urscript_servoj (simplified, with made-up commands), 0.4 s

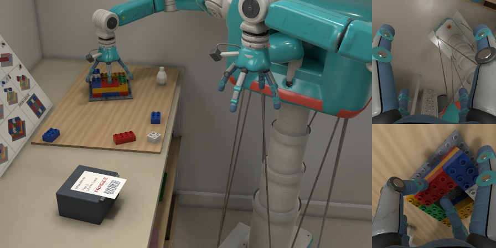R joints -46 67 35 107 -103 84 -55, 168 -638 882, 0 1 -100, -70 -71 -1, 29, tips 0 -20 121, 77 0 122, 0 22 122, -79 0 121. L joints 98 26 -66 100 -80 96 5, 354 -8 1090, 0 0 -100, 0 -100 0, 126, tips 0 73 123, 73 0 123, 0 -73 123, -73 0 123. Torso joints 475. Base. Camera 1184 359 1541, -72 -47 -51, -56 83 4
right: servoj([-0.7981, 1.1712, 0.6150, 1.8637, -1.8016, 1.4650, -0.9636])
right: rq_move(197)
right: set_thumb([0.000, -0.020, 0.121])
right: set_index([0.077, 0.000, 0.122])
right: set_middle([0.000, 0.022, 0.122])
right: set_ring([-0.079, 0.000, 0.121])
left: servoj([1.7060, 0.4523, -1.1496, 1.7518, -1.3894, 1.6779, 0.0948])
left: rq_move(0)
left: set_thumb([0.000, 0.073, 0.123])
left: set_index([0.073, 0.000, 0.123])
left: set_middle([0.000, -0.073, 0.123])
left: set_ring([-0.073, 0.000, 0.123])
set_torso([0.475])
set_base([0.000, 0.000, 0.0000])

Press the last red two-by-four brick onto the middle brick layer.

right: servoj([-0.6988, 1.2858, 0.5536, 2.0166, -1.7610, 1.5216, -0.7492])
right: rq_move(179)
right: set_thumb([0.000, -0.026, 0.123])
right: set_index([0.091, 0.000, 0.112])
right: set_middle([0.000, 0.026, 0.122])
right: set_ring([-0.089, 0.000, 0.115])
